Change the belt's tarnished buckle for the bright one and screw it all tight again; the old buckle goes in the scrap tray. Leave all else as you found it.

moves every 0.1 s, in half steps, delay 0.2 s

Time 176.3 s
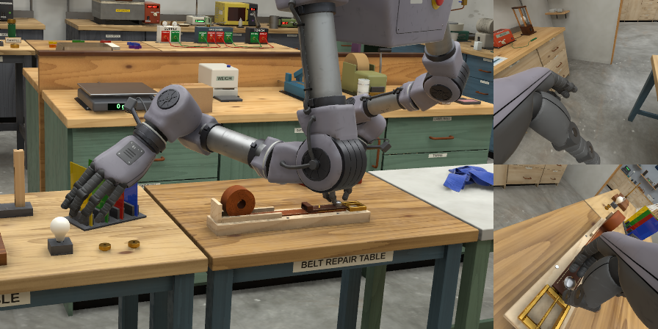C516 R573657753500600501432501427030t515524625i522569625m505570625r489540566l473538559e617569712 L438612582456587521544500590096t515512623i526395624m505394625r484394622l460398603e541582554

R498502502498386498500
R498506500499390496500
R496508499499404496500
R496506499500426498500
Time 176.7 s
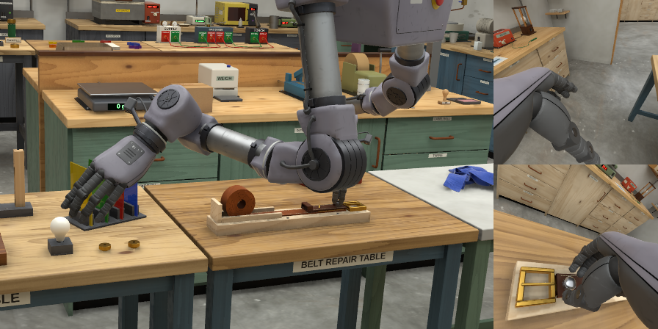C516 R573658753499600501496501400030t515524625i522569625m505570625r489540566l473538559e599573713 L438612582456587521544500590096t515512623i526395624m505394625r484394622l460398603e541582554

R498504500500458498500
hold
hold
hold
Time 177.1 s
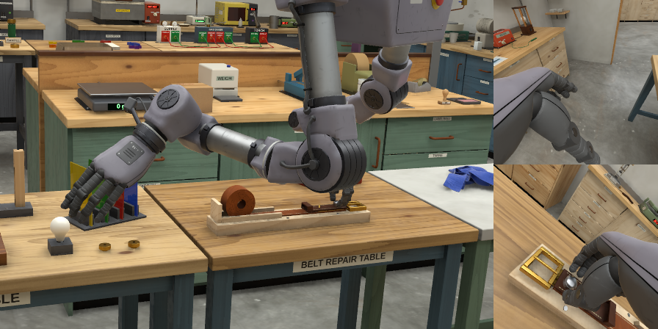C516 R573659753499600500548500412030t515524625i522569625m505570625r489540566l473538559e588576709 L438612582456587521544500590096t515512623i526395624m505394625r484394622l460398603e541582554

R502502500t500503500i500499500m500499500
R502504502t500506500i500496500m500495500
Rt500506500i500496500
Rt500506500i500495500m500495500
